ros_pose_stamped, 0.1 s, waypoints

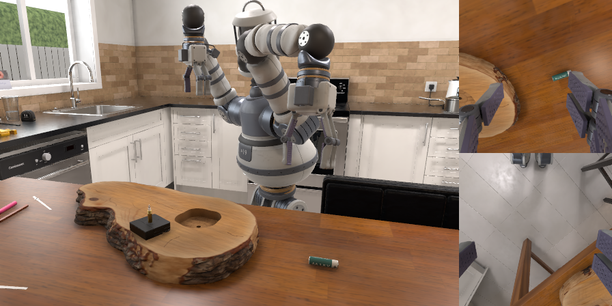R 280 22 253, 0 0 -100, 0 100 0, 120. L 263 550 163, 19 18 -97, -43 90 8, 72. Camera 701 1054 344, -45 -86 -25, -88 47 0
right_pose: {position: {x: 0.2799, y: 0.0223, z: 0.2529}, orientation: {x: 0.000, y: 1.000, z: 0.001, w: 0.001}}
right_gripper: {position: 0.1199}
left_pose: {position: {x: 0.2629, y: 0.5499, z: 0.1634}, orientation: {x: -0.215, y: 0.968, z: 0.069, w: 0.113}}
left_gripper: {position: 0.0718}

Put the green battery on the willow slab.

right_pose: {position: {x: 0.2802, y: 0.0223, z: 0.2525}, orientation: {x: 0.000, y: 1.000, z: 0.000, w: 0.000}}
left_pose: {position: {x: 0.2709, y: 0.5909, z: 0.1234}, orientation: {x: -0.266, y: 0.949, z: 0.081, w: 0.148}}
